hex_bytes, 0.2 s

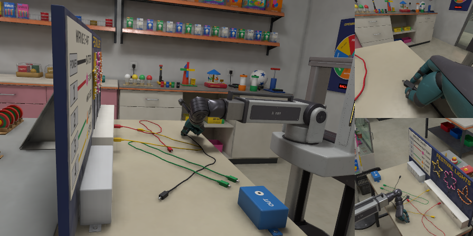R 63 350 1200, -47 82 34, 59 1 80, 0, tips 18 32 121, 16 62 122, 7 33 71, -8 28 65, -18 31 57. Base. Camera 363, 2 23 97, 100 -7 0

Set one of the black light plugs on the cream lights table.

800800800800800800E697EC7D380E7FA82580780180784D7FC80E8587F680C837800800800
